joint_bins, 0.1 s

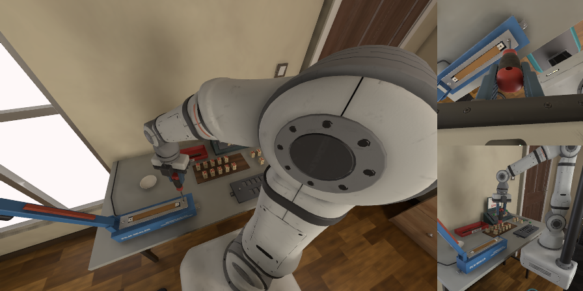R joints -29 -5 128 0 56 59, 355 165 265, 1 0 -100, -50 -87 -1, 31. Torso joints 486. Base. Camera 2 123 724, 70 -24 -67, -33 -94 0

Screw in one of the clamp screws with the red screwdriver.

128 128 128 128 128 82 0 128 128 128 128
